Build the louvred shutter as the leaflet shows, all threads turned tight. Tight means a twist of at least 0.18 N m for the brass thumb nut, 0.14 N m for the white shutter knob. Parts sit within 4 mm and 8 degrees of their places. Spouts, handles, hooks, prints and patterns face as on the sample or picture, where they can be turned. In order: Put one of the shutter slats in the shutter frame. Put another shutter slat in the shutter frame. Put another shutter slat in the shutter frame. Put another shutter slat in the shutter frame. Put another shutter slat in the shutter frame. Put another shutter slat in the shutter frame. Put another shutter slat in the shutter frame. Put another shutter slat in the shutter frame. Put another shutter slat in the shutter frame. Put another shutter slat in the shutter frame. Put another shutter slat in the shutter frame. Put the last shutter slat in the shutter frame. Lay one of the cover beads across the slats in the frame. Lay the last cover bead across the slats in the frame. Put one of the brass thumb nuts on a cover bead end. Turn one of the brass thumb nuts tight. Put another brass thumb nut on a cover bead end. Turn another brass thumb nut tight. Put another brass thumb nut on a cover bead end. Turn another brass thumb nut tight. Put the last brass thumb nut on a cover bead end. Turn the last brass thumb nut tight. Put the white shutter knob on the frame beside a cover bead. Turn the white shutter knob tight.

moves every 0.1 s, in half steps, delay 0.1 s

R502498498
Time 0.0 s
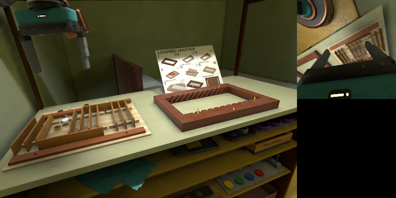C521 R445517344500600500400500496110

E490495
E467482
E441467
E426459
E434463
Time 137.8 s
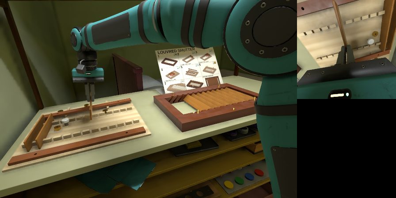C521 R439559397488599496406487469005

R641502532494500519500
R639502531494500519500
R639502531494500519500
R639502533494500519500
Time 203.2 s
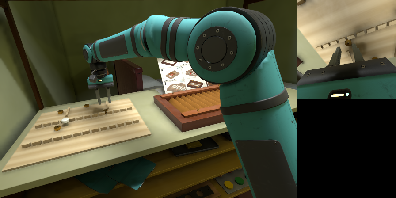C521 R441574422501600500403501477035

hold
hold
hold
hold
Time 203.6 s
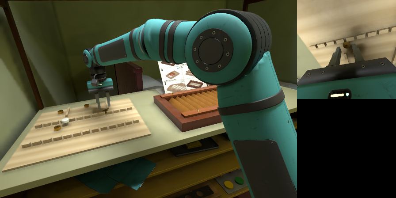C521 R440577422500600500405500469035

hold
hold
R503496499
R504496499
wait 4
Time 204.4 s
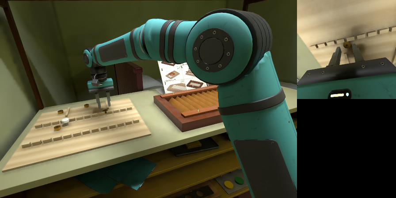C521 R440577423500600500405500469035

E500508
E500531
E500565
E500598
E500618
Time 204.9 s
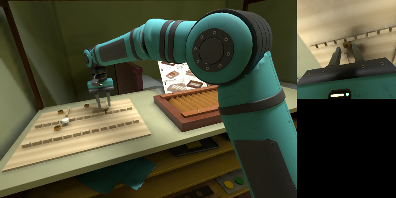C521 R440577423500600500405500469035

E500618
E500599
E500564
hold
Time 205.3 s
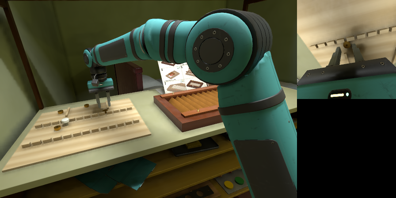C521 R440577423500600500405500469035

hold
hold
hold
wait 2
R501506498
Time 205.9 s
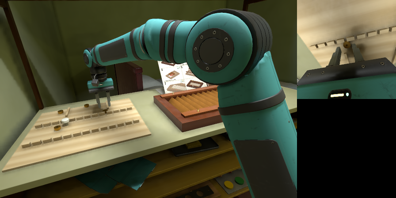C521 R440577423500600500405500469035

R501516498
R501530498
R501536498
R501534498
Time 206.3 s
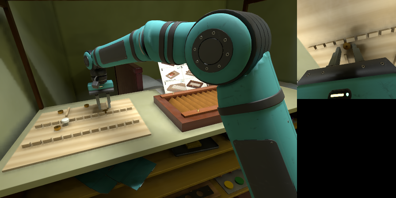C521 R440580423500600500405500469035

R501526498
R501514498
hold
hold
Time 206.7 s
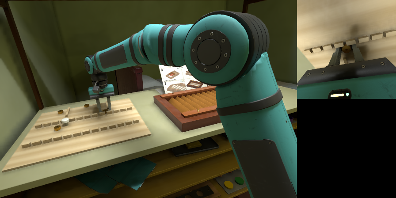C521 R440585423500600500405500469035

hold
R503498499500500500465
hold
hold
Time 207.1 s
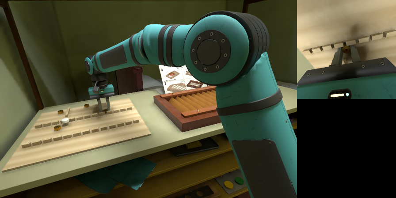C521 R440585423500600500405500469024

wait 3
R503492499
R503484499
R501468498
R501446498
R504428495500496500500
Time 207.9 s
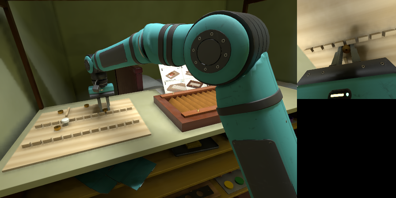C521 R440583423500600500405500469024

R511418493500488500500
R528424486500476500500
R549438475500464500500
R574458464500456500500
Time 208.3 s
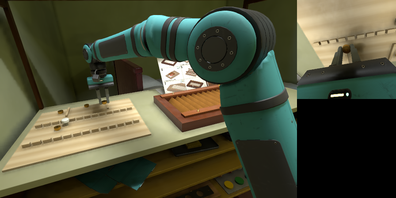C521 R442571422500600500408500462024

R593474454500452500500
R604486448500452500500
R609494445500450500500
R609496443500450500500
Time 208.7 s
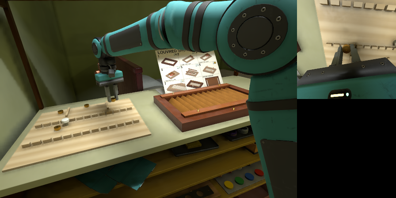C521 R456568415500600500420500439024

R610496445500450500500
R610496445500450500500
R610496445500450500500
R610496445500450500500
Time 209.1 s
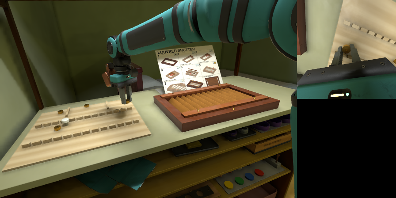C521 R473567406500600500440500420024

R611494446502450499500
R609494445502450499500
R611494445500450500500
R611496445499450498500
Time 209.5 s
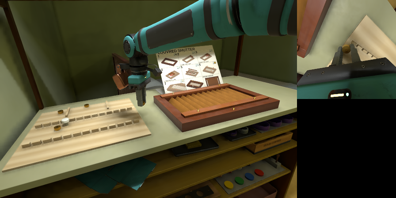C521 R490567398500600501465500406024

R612496450499450498500
R614496454499450498500
R615496460500450500500
R617496470500450500500
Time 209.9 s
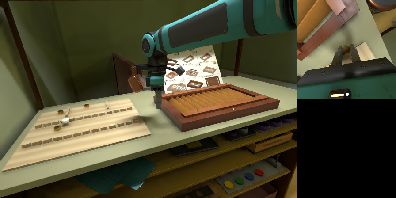C521 R508567390500600500492500400024

R619496481500450500500
R620496495500450498500
R618496507500450498500
R609498516500450498500
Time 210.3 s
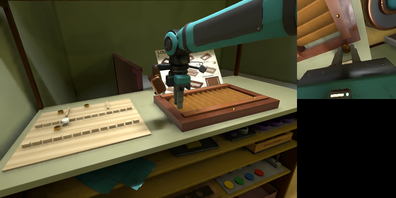C521 R527567387499600500520500402024

R598500521500450498500
R579506521501450498500
R562514518501450498500
R541518513500454500500
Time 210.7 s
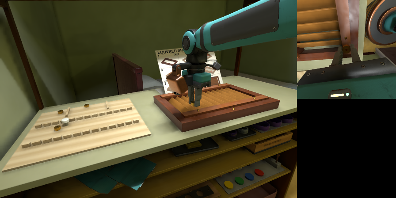C521 R542567390500600500546500411024

R521520507500460500500
R509514501500472500500
hold
hold
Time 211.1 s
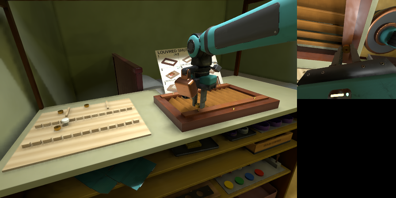C521 R546571392500600500564500423024

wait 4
R498498499
hold
hold
R498500499
R498504499
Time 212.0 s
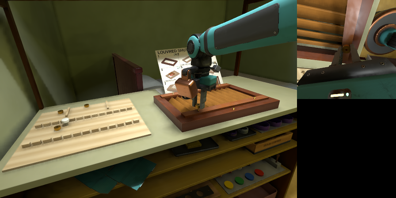C521 R545571392500600500565500424024

R498508499
R500510500
R501510498
R501510498
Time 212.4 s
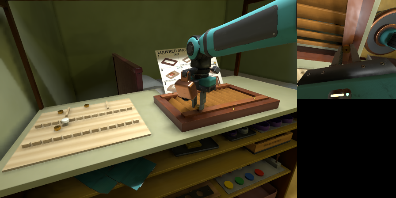C521 R545572392500600500565500424024

R500510497
R501498498
hold
hold
hold
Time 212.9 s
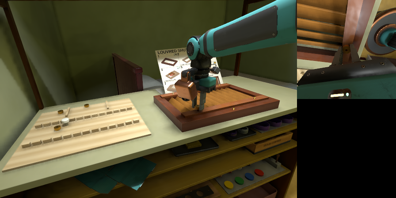C521 R545572392500600500565500424023

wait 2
R500494497
R500490497
R500486497
R500486497
R501492498
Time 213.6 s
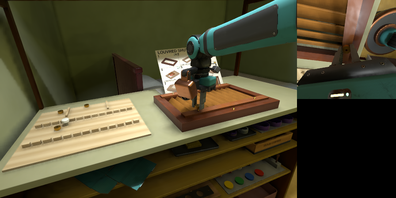C521 R545571392500600500565500424023

R501498498
hold
hold
hold
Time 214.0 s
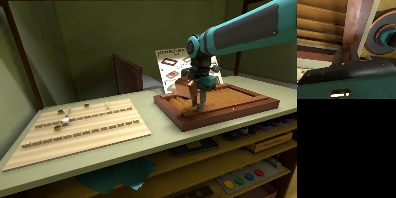C521 R545571392500600500565500424023

hold
R501500498
R503502497
R504506498
R504508498
R501510498
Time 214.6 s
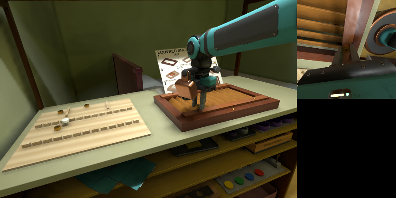C521 R545572392500600500565500424023

R501510498
R500508497
hold
R501498498
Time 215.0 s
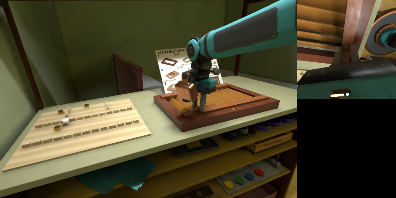C521 R546574392500600500565500424023

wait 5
R500498497500506500507
R500498497500544500500
R500498497500588500500
R500498497500624500500
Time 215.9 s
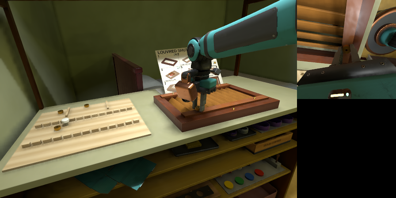C521 R546574392500600500561500421023

R501498498500640500500
R501498496500644500500
R501498496500646500500
R500498498500646500500
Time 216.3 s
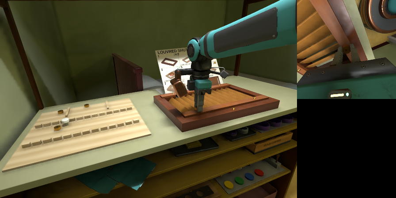C521 R546574392500600500495500400024

R499498498500646500500
R501498497500646500500
R500498497502646499500
R500498497501646498500
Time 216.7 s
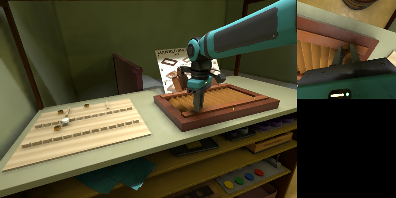C521 R546574392500600500424500434024

R499498497501646498500
R499498497500646500500
R498498498500646500500
R500498498500646500500
